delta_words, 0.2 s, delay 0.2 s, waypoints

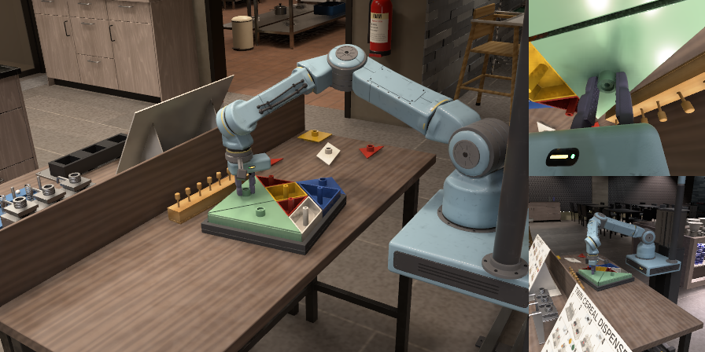R -89 663 1392, 0 100 0, -95 0 -31, 23. Base. Camera 1530, -2 41 91, 100 4 0

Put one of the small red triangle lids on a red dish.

R up 2 tipaway 0 open 38 B500500499
